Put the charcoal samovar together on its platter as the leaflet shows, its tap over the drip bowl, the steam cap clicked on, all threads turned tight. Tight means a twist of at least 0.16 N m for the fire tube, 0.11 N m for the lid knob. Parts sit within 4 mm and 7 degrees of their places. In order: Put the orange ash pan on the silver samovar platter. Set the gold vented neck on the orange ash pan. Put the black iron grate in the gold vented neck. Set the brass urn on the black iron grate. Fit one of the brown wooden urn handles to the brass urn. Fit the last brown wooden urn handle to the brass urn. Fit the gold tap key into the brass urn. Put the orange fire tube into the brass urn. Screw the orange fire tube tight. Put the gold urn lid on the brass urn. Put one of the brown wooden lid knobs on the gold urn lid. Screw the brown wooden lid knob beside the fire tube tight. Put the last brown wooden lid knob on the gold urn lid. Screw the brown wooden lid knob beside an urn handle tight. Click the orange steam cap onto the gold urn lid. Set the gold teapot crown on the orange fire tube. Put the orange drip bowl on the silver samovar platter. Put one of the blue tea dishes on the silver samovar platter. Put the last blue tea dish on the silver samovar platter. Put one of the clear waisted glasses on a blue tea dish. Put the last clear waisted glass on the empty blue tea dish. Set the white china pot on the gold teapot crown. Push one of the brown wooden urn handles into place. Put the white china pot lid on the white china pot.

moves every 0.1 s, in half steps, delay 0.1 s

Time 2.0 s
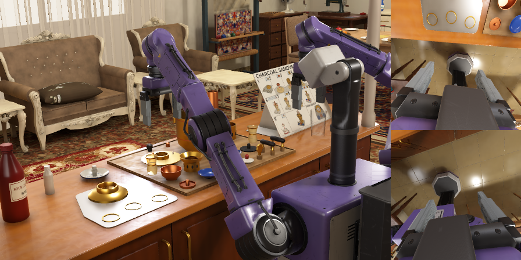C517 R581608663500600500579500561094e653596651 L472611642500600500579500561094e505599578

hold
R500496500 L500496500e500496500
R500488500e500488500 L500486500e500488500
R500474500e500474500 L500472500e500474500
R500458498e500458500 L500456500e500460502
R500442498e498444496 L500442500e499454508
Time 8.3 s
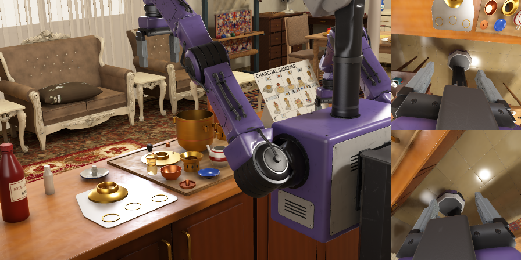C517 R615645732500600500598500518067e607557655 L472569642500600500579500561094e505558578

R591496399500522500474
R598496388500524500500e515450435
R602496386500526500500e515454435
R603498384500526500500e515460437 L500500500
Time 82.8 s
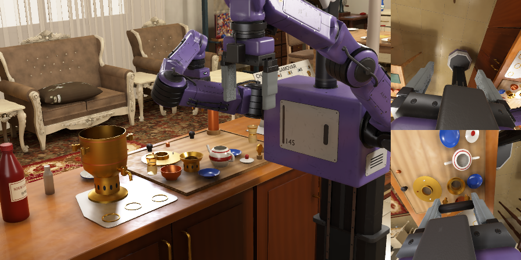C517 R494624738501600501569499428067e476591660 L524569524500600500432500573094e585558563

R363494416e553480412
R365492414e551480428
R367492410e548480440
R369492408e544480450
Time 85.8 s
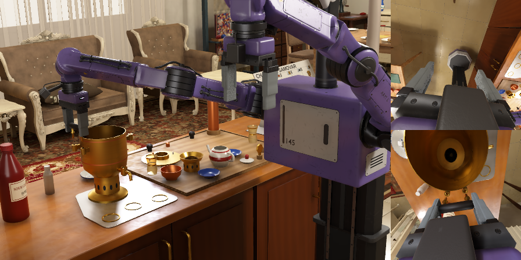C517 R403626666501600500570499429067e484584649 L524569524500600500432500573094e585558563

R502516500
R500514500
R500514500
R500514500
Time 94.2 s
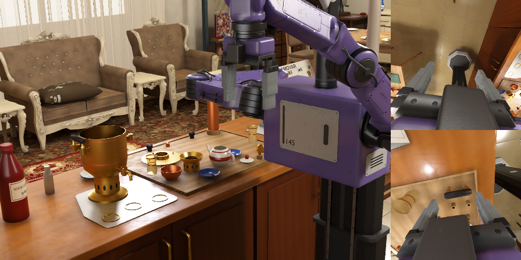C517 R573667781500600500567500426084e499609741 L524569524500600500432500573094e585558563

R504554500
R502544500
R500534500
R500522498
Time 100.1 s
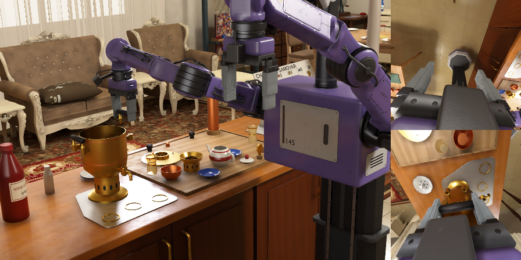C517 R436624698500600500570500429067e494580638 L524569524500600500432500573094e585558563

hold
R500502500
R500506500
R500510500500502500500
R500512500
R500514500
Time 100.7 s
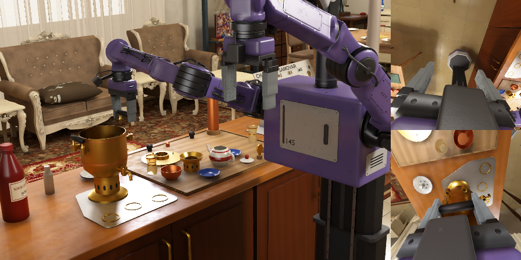C517 R436625698500600500570500428067e494581638 L524569524500600500432500573094e585558563

R500514500500502500500
R500514500
R500514500
R500514500500502500500
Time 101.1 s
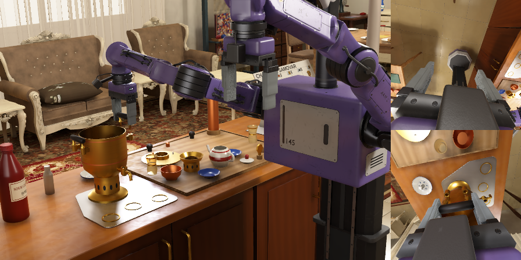C517 R436627698500600500569500428067e494582637 L524569524500600500432500573094e585558563

R500514500e496514496
R502514500
R502514500
R500514500
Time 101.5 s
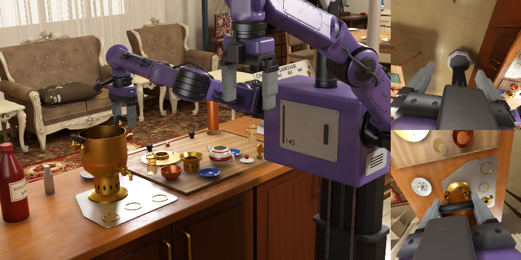C517 R436629698500600500568500427067e493583637 L524569524500600500432500573094e585557563

R500514500
R500514500
R502514500
R500514500
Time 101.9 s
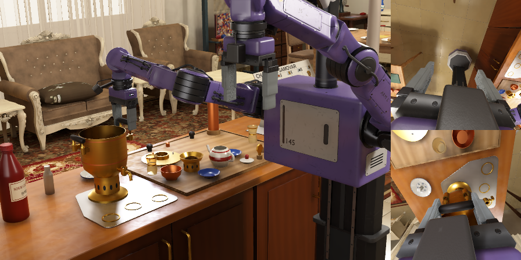C517 R436632698500600500568500427067e493585637 L524569524500600500432500573094e585557563

R500514500
R500514500
R500512500
R502512500
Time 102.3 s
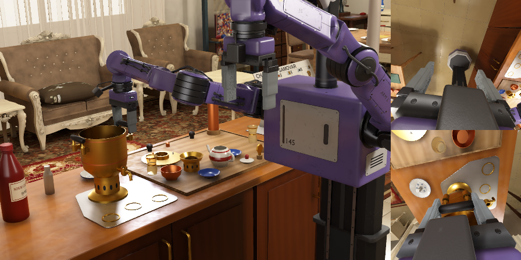C517 R436634698500600500568500427067e493586636 L524569524500600500432500573094e585557563

R500510500
R502508500
R500500500
hold
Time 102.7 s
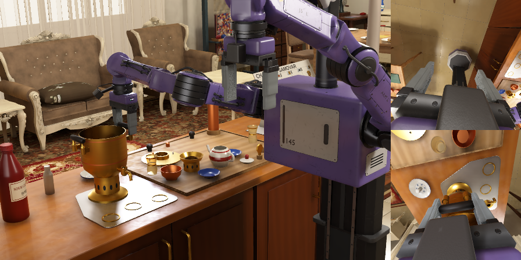C517 R436635698499600500568501427067e493586636 L524569524500600500432500573094e585557563

hold
hold
hold
hold
R500500500500500500513
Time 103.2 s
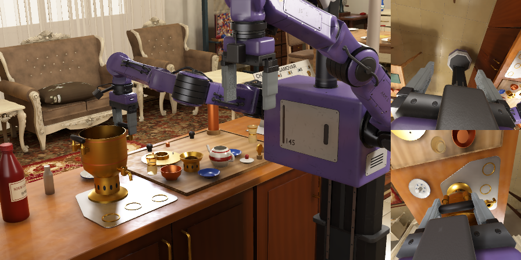C517 R436635698500600500568500427067e493586636 L524569524500600500432500573094e585557563

hold
hold
hold
R502496500
R502480500
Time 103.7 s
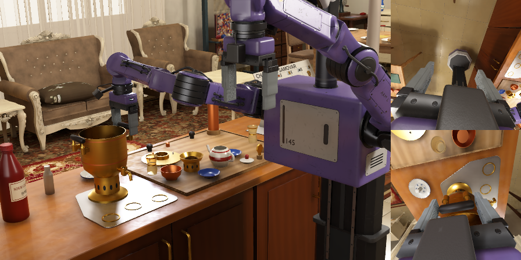C517 R436635698500600500568500427080e493586636 L524569524500600500432500573094e585557563

R502458500
R500434500e507464512
R502420502500500500495e507458515
R513430511e507464514
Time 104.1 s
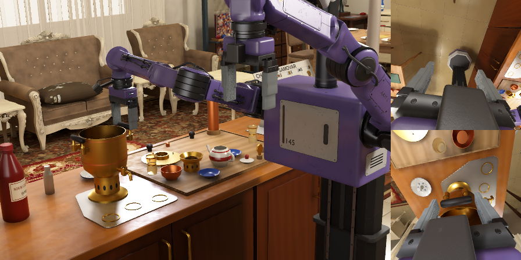C517 R436629698500600500568500427080e494583637 L524569524500600500432500573094e585557563

R530452524500500500495e505476510
R556488544e502494502
R577514564500500500495e496510498
R596532579e488520501
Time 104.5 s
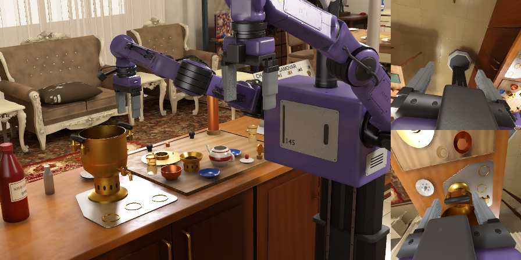C517 R441622702500600500568500427065e495579638 L524569524500600500432500573094e585557563

R607540588500502500495e479526508
R615544591e471530516
R617546593500502498495e464530527
R619546593e458530533
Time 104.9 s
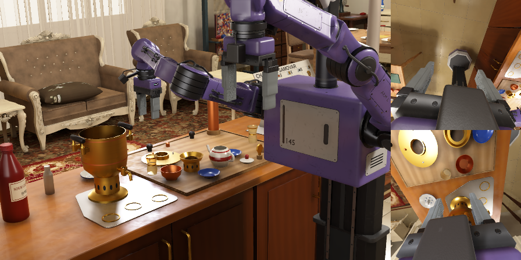C517 R457628716499600500568500427055e492582639 L524569524500600500432500573094e585557563

R621546589500500498495e453530546
R625544585e450532556
R629544580502500500495e451532562
R632544576e451530572
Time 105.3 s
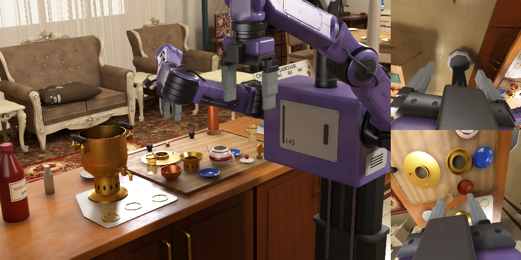C517 R476635729500600499568500427045e485586645 L524569524500600500432500573094e585557563

R634542572502502500495e450530582
R637542566e453528594
R639542560500502498495e456528608
R642542553e461530615
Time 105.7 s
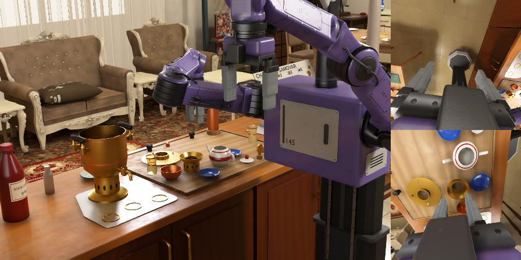C517 R496642740499600500567500426035e478591657 L524569524500600500432500573094e585557563

R644540549500500498495e468528629
R648538543e476528638
R647538539502500498495e489528647
R649538537e502530656
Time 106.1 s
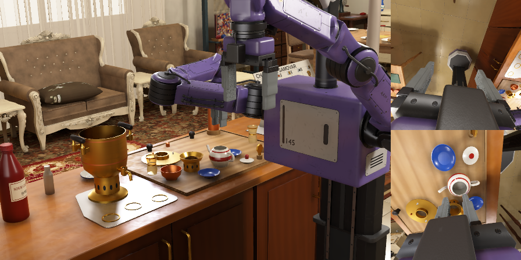C517 R518648748499600499567500426025e472595676 L524569524500600500432500573094e585558563

R649538537502502498495
R643536535
R635538532
R606542524
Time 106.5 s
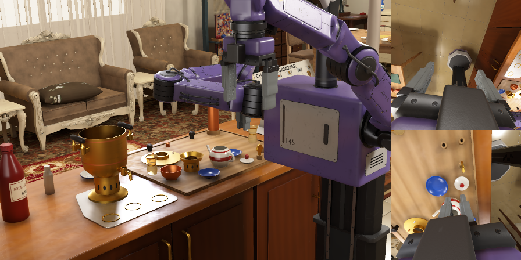C517 R541653754500600500567500426020e473598701 L524569524500600500432500573094e585557563

R575548516
R543546509
R520540504500500500497
R506526502500500500497
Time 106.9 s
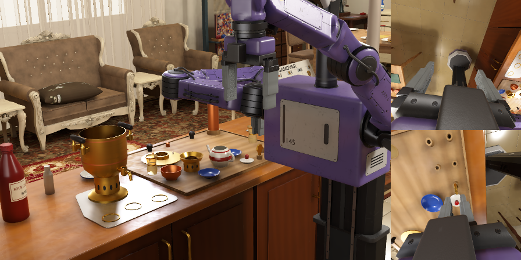C517 R553660756500600500567500426019e479601717 L524569524500600500432500573094e585557563

hold
hold
hold
hold
hold
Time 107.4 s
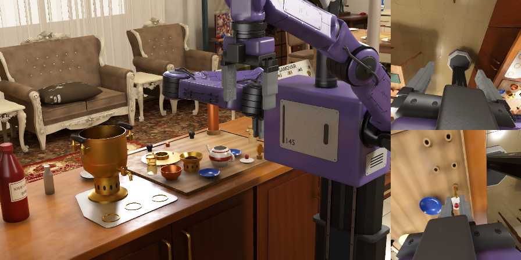C517 R553663756500600500567500425017e479601718 L524569524500600500432500573094e585557563

hold
R502508500500494500500
R502518500500490500500
R502532500500484500500
R502542500500482500500
R502548500
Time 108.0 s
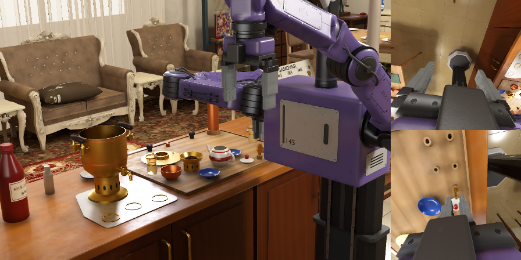C517 R554665756500600500570500428017e479601718 L524569524500600500432500573094e585557563

R500548500
R500540500
R500530500
hold
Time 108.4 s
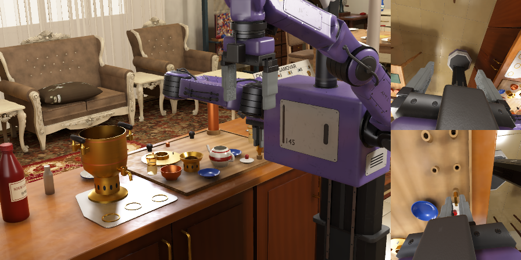C517 R554672756500600500574500432017e480602719 L524569524500600500432500573094e585557563

hold
hold
R500502500500500500495
hold
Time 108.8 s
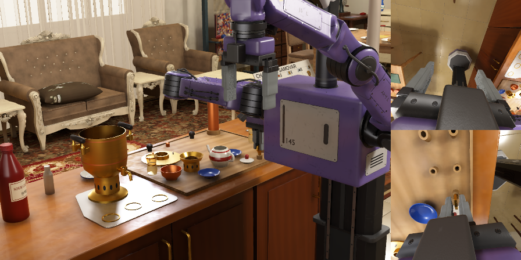C517 R554674756500600500574500432017e480602720 L524569524500600500432500573094e585557563

R500500500500500500497
hold
R500498500500500500497
hold
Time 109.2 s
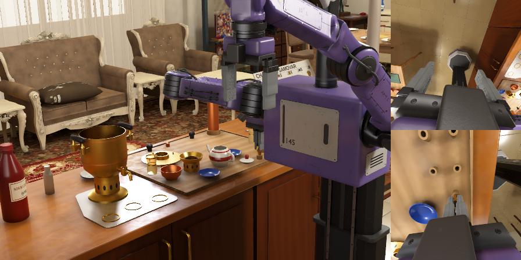C517 R554675756500600500574500432007e480602720 L524569524500600500432500573094e585557563

hold
R502500500
hold
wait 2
R500480500
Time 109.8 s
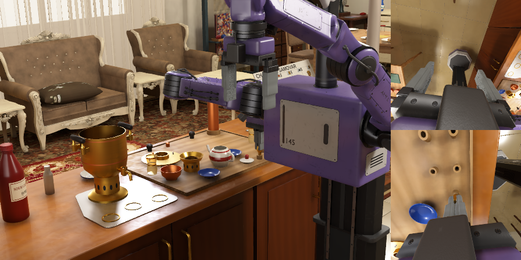C517 R554675756500600500574500432005e480602720 L524569524500600500432500573094e585557563

R500458500
R496432498
R488420497e486500475
R465422491
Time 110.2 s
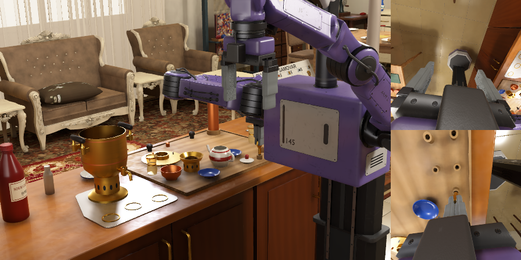C517 R553668757500600500574500432005e480602719 L524569524500600500432500573094e585557563

R438432483
R408438475
R385440469
R371438466500502500500
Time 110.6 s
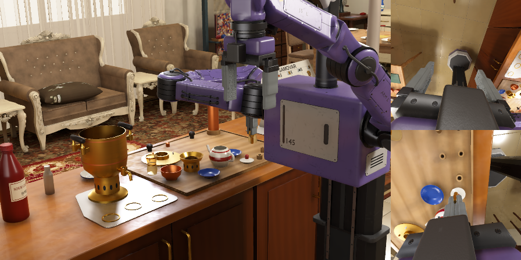C517 R544657754500600500574500432005e475600709 L524569524500600500432500573094e585557563

R367436464e482472345
R367434460e494476346
R370434454498502502500e507476353
R372432448498502502500e519472354
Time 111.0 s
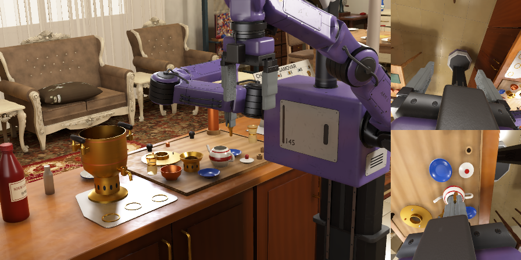C517 R524647748501600500573500432005e471596685 L524569524500600500432500573094e585557563

R375432439e531470361
R378432431e544468364
R384432423500502500500e554468369
R389432416e563468379
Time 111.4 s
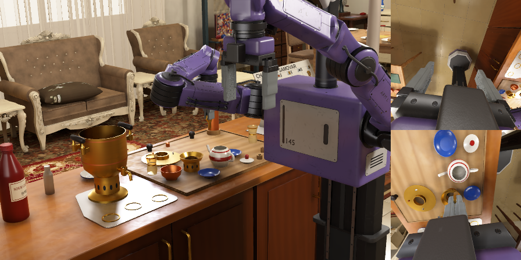C517 R504637739501600500572500431005e475592663 L524569524500600500432500573094e585557563

R395430410e572466386
R400432403498502502500e578464396
R404432399e583462407
R408434399498502502500e584462419
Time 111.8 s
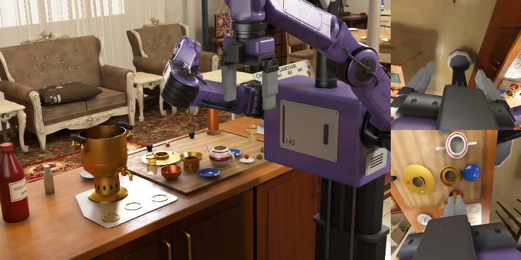C517 R488627725501600500572500430005e485588644 L524569524500600500432500573094e585557563

R414438402e579464436
R425446417e566468451
R441456432500502502500e550474470
R458470453
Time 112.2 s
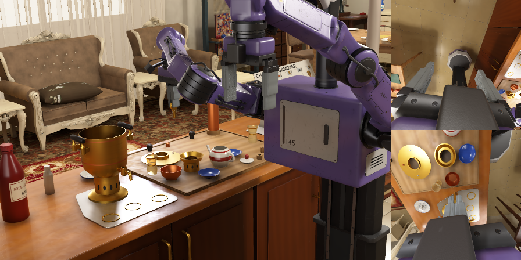C517 R476617711501600500571500430005e498583633 L524569524500600500432500573094e585558563

R472480470
R483490483
R491494493498500500500
hold
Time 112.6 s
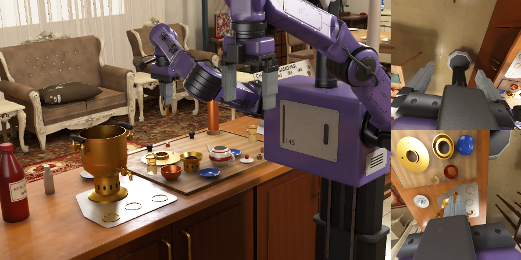C517 R471614706500600500571500429005e502580630 L524569524500600500432500573094e585557563

hold
hold
B501500500
B508500500
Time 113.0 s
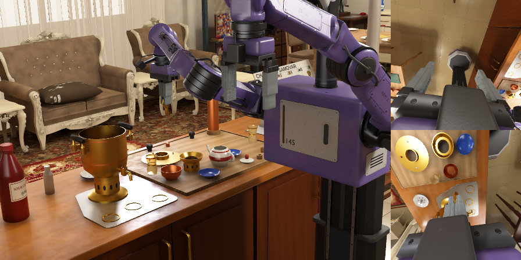C517 R471614705500600500571500429005e502580631 L524569524500600500432500573094e585557563

B522500500
B539500501
B553500501
B560500502
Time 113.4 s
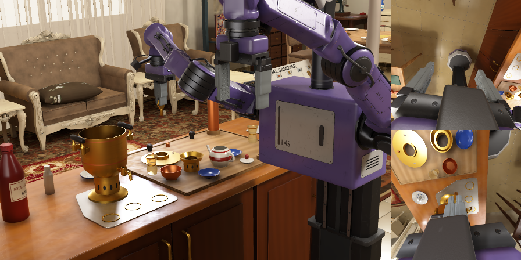C517 R465614700499600499571500429005e497580626 L519568519499600499432500573094e580557558

B562500501
B558500501
B549500501
B534500501
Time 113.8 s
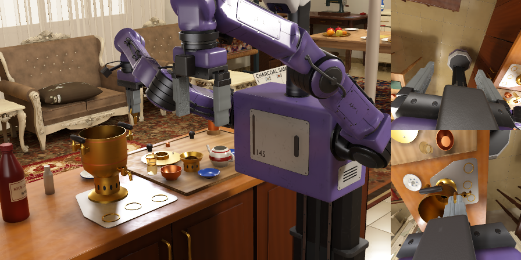C517 R445614681501600500571500429005e480580609 L499570500500600500432500573094e562557542

B517500501
hold
hold
hold
